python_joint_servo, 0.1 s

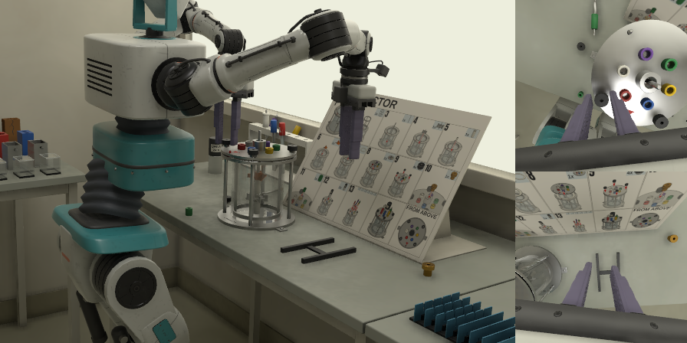R joints 128 48 -124 101 -67 82 51, 459 -270 231, 0 0 -100, -14 -99 0, 35. L joints 115 23 -98 124 111 -79 131, 298 48 210, 0 -1 -100, 56 -83 0, 33. Torso joints 349. Base. Camera -644 -1647 607, 51 83 -24, 86 -52 4
right.servo_j([2.241, 0.840, -2.167, 1.755, -1.163, 1.438, 0.897])
right.gripper.move(0.035)
left.servo_j([2.010, 0.407, -1.708, 2.158, 1.938, -1.383, 2.288])
left.gripper.move(0.033)
torso.move(0.349)
base.move(0.000, 0.000, 0.000)

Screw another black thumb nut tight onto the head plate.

left.servo_j([2.008, 0.405, -1.709, 2.158, 1.935, -1.381, 2.289])
